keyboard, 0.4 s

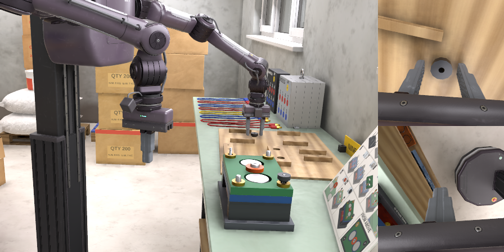R -88 324 920, 0 100 0, -95 0 32, 0. L 300 464 1684, 0 100 0, 100 0 7, 48. Base. Camera 491, 1 26 97, 100 -3 0

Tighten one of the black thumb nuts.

L> x27
